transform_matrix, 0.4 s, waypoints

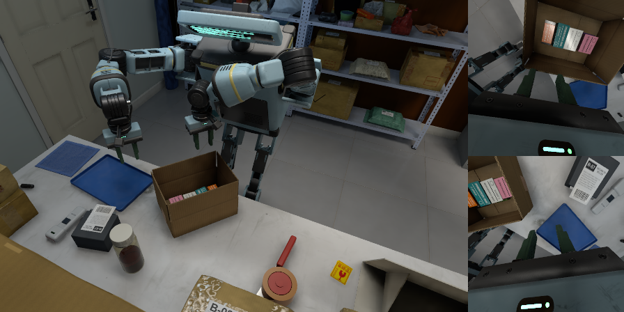R 578 -209 1026, 1 0 -100, 76 -65 0, 39. L 405 -11 1027, -1 0 -100, 76 -65 0, 41. Base. Camera 1144 409 1729, -69 -28 -67, -39 92 2
right matrix: 0.650 0.760 0.008 0.578 0.760 -0.650 0.004 -0.209 0.008 0.003 -1.000 1.026; gripper: 0.039
left matrix: 0.649 0.761 -0.006 0.405 0.761 -0.649 0.000 -0.011 -0.004 -0.005 -1.000 1.027; gripper: 0.041
base: 0.000 0.000 0.000

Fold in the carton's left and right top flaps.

right matrix: 0.647 0.763 0.010 0.577 0.763 -0.647 0.000 -0.209 0.006 0.007 -1.000 1.026
left matrix: 0.652 0.758 -0.006 0.405 0.758 -0.652 -0.002 -0.010 -0.005 -0.003 -1.000 1.027
base: -0.020 0.052 0.005
